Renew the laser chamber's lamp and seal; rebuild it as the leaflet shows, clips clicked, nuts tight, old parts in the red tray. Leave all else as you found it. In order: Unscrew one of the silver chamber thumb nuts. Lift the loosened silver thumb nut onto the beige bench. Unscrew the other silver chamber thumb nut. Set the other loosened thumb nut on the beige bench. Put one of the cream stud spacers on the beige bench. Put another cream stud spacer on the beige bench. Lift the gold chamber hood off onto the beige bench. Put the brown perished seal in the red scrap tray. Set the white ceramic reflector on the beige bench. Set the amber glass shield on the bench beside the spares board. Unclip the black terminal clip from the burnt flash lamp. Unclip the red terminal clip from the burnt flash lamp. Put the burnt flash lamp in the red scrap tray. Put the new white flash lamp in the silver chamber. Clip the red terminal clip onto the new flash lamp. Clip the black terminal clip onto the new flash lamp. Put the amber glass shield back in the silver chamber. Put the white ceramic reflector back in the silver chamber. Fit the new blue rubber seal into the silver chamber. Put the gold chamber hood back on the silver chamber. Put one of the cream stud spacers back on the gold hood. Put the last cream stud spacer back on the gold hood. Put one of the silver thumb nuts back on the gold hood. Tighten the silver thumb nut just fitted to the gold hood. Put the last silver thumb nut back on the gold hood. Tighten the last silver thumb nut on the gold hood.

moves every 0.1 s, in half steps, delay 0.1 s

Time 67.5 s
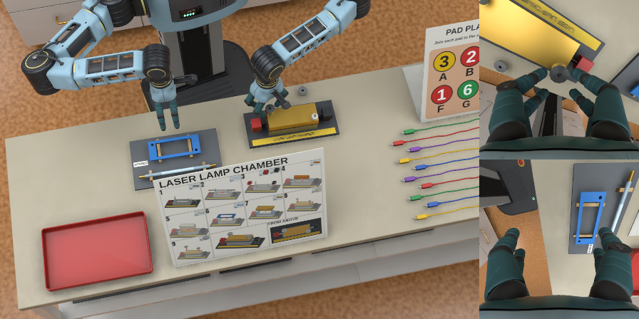C567 R441922471500600500516500401112t519434631i519566631m481566631r481434631e367886476 L509933477500600500414500449033t519525631i519475631m481475631r481525631e565880528

L525500504500654500500
L526500498500654500500
L523498494500654500500
L520500489500654500500e505508503
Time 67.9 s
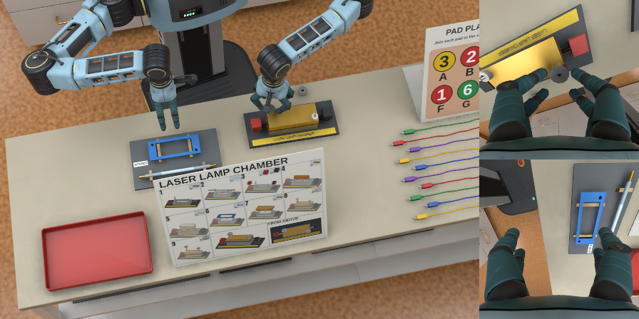C567 R441922471500600500516500401112t519434631i519566631m481566631r481434631e367886476 L513933477500600500406500534033t519525631i519475631m481475631r481525631e568883530

L518500485500654500500
L513500482500654500500
L509498478500654500500
L502498477500654500500
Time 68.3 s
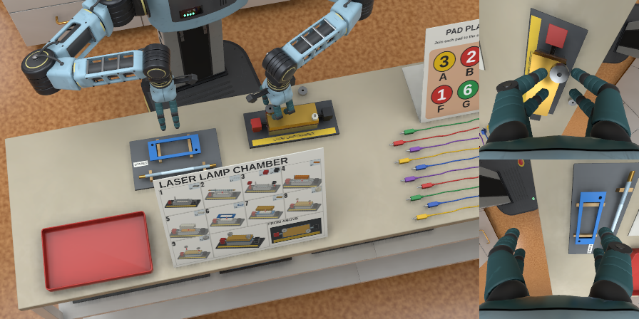C567 R441922471500600500516500401112t519434631i519566631m481566631r481434631e367886476 L516933474500600500466500594033t519525631i519475631m481475631r481525631e568885530

L498498478500654500500
L495500483498628498500
L496500490498582500500
hold
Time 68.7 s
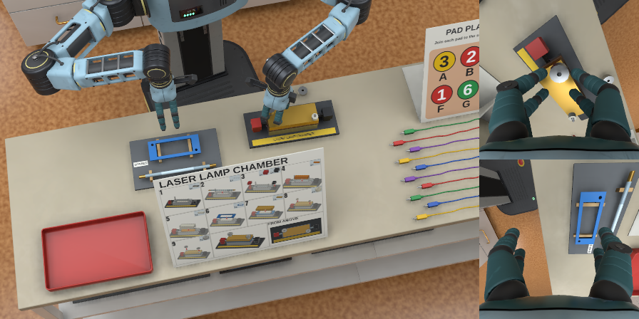C567 R441922471500600500516500401112t519434631i519566631m481566631r481434631e367886476 L516933470500600500544500590033t519525631i519475631m481475631r481525631e566886528

hold
hold
hold
Lt500495500i500505500m500505500r500495500
L500498502500498498500
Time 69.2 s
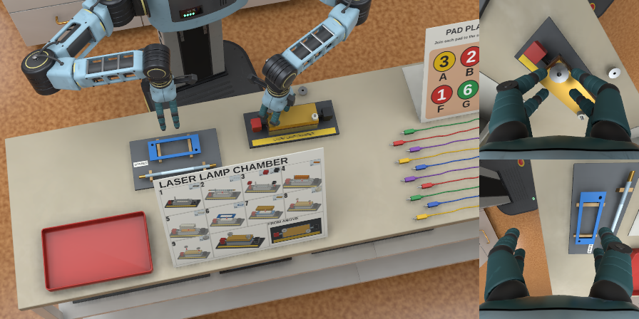C567 R441922471500600500516500401112t519434631i519566631m481566631r481434631e367886476 L516933470500600500553500585031t519524631i519476631m481476631r481524631e566887527

L500498502500494498500t500495500m500505500r500495500
L501498504500490500500t500495500i500505500m500505500r500495500
L501500506500482500500t499500500i500499500m500505500r500495500
L501500508500468500500t500494498i500508498m500507498r500492498e503494504
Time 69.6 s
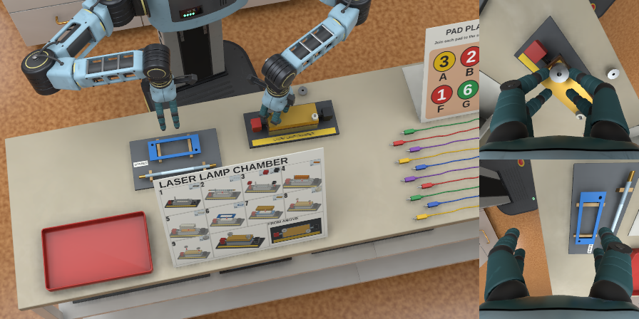C567 R441922471500600500516500401112t519434631i519566631m481566631r481434631e367886476 L516933470500600500550500587024t519520632i519479631m481482631r481518631e566887527

L502500512500432500500t500488495i500518493m500515493r500485493e505490507
L503498518500394500500t500484493i500525489m500520490r500479489
L502498524500364500500r500484492
L498498525500352500500t500483494i500525490m500511495r500489495
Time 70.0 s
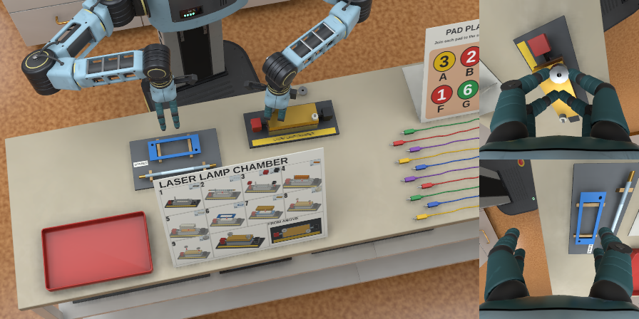C567 R441922471500600500516500401112t519434631i519566631m481566631r481434631e367886476 L516933473500600500501500600021t518518630i519481631m481494626r481505626e567885529

L492498526500348500500
L487498522500348500500
L485498519500348500500e500490502
L480498515500348500500e495488497
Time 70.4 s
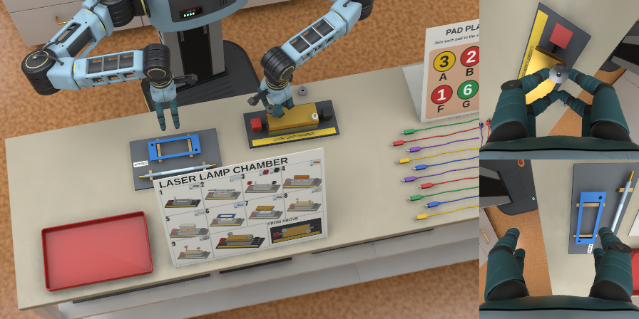C567 R441922471500600500516500401112t519434631i519566631m481566631r481434631e367886476 L515933476500600500432500574021t518518631i519481631m481494626r481505627e568885530

L478498512500348500500e493484495
L477498506500346500500e491484493
L478498500500346500500
L477498496500348500500
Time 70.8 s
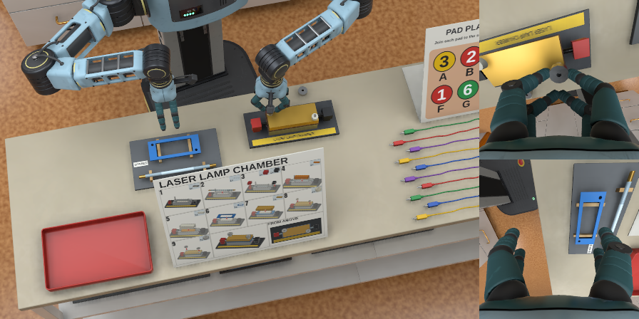C567 R441922471500600500516500401112t519434631i519566631m481566631r481434631e367885476 L511933477500600501400500496021t518518631i519481631m481494627r481505627e567882530

L480498491498348500500
L482498487498348500500
L487498484498348500500
L491498481500348500500i499525489e482484487
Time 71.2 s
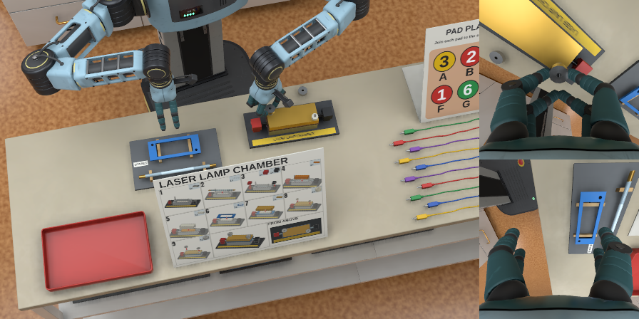C567 R441922471500600500516500401112t519434631i519566631m481566631r481434631e367886476 L507933475500600500447500415021t518518631i519481631m481494627r481505627e564880527

L495498481500348500500e484482490
L500498478500346500500
L505498479500348500500
L511498480498348500500t501484494i499525489
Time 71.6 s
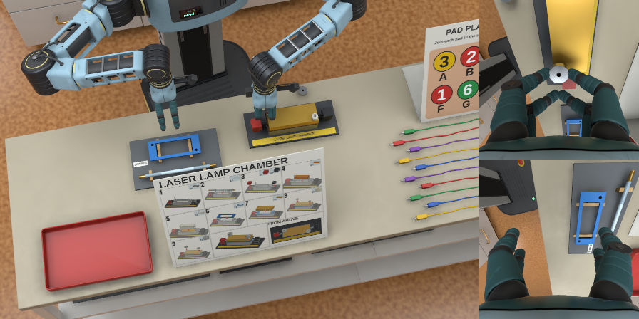C567 R441922471500600500516500401112t519434631i519566631m481566631r481434631e367886476 L507933471500600501520501402021t518518631i519481631m481494627r481505627e562878525

L516498483498348500500i499525489
L518498487500348498500i499525489
L521498493500348500500i499525489
L524498496500348500500i499525489e501482508
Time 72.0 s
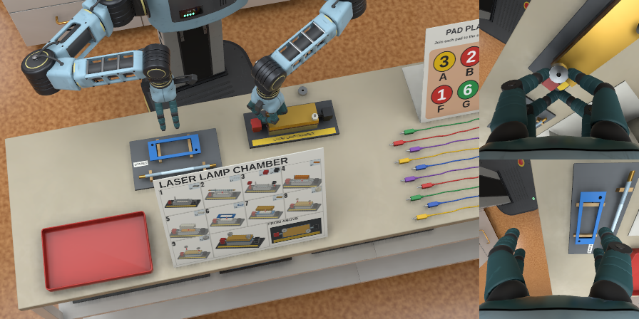C567 R441922471500600500516500401112t519434631i519566631m481566631r481434631e367886476 L510933468500600500592500461021t519518631i519481631m481494627r481505627e561876525

L525498502500348500500i499525489
L523498506500356500500i499525489
L515498506500396500500i499525489
L509498505500442500500i499525488
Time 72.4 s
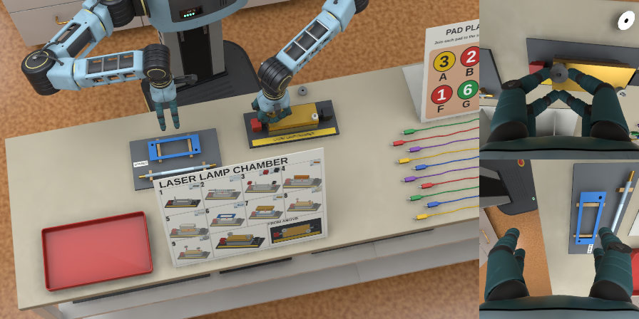C567 R441922471500600500516500401112t519434631i519566631m481566631r481434631e367886476 L513933468500600500595500533021t519518631i519481631m481494627r481505627e562873527

Li499525489
Li499525489
Li499525489
Li499525489
L498498502500504500500t500492497i499513495m500505497r500495497
L498498502500510500500t500501500i500501500m500499500r500499500
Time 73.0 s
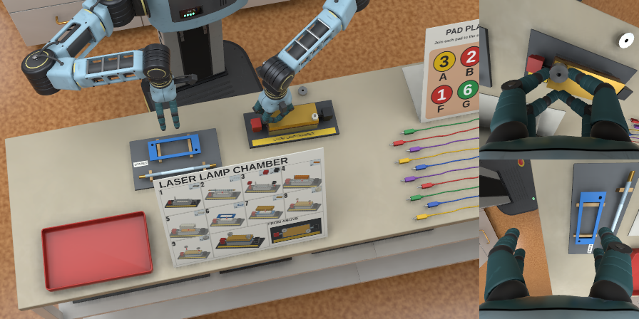C567 R441922471500600500516500401112t519434631i519566631m481566631r481434631e367886476 L514933468500600500588500547021t519518631i519481631m481494627r481505627e562873528

L494498501500538500500t500502500i500498500m500498500r500502500
L488498498500582500500t500504500i500496500m500496500r500504500
L480500499500622500500t500506500i500494500m500490502r500512502
L476500502498644500500i500494500m500487503r500514503
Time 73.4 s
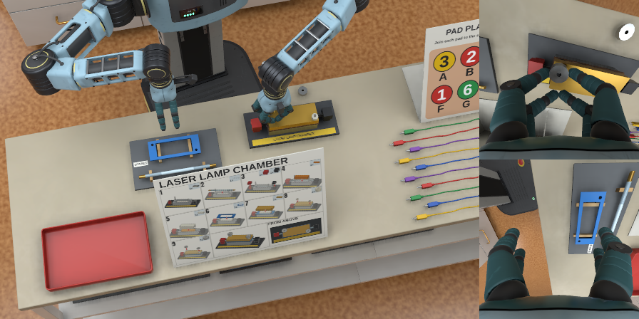C567 R441922471500600500516500401112t519434631i519566631m481566631r481434631e367886476 L513932468500600500595500531026t519521631i519478631m481491627r481508627e562873527

L477500508498652500500t500502500i500498500m500488503r500513503
L478498512498654500500m500491502r500509502e497512492
L481498517500654500500e497508494
L483498521500654500500m500497501r500503501
